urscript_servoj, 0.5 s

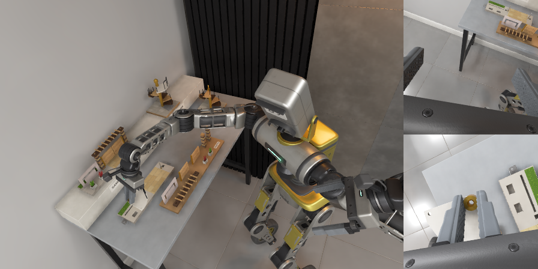R joints 99 25 -81 53 -94 83 8, 651 -189 250, 35 13 -93, 34 -94 0, 16. L joints 55 101 13 109 -40 93 -5, 248 313 509, 59 -56 -58, -72 -70 -6, 110. Torso joints 424. Base. Camera 608 531 1153, -27 -66 -70, -86 49 -12
servoj([1.7212, 0.4386, -1.4206, 0.9226, -1.6389, 1.4482, 0.1404]) # right
rq_move(218) # right
servoj([0.9684, 1.7658, 0.2252, 1.8967, -0.6996, 1.6174, -0.0913]) # left
rq_move(0) # left
set_torso([0.424])
set_base([0.000, 0.000, 0.0000])

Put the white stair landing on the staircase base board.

servoj([1.7197, 0.4464, -1.4201, 0.9293, -1.6383, 1.4479, 0.1404]) # right
rq_move(255) # right
servoj([0.9617, 1.7702, 0.2274, 1.8986, -0.6973, 1.6110, -0.0930]) # left
set_base([0.009, 0.000, -0.1730])
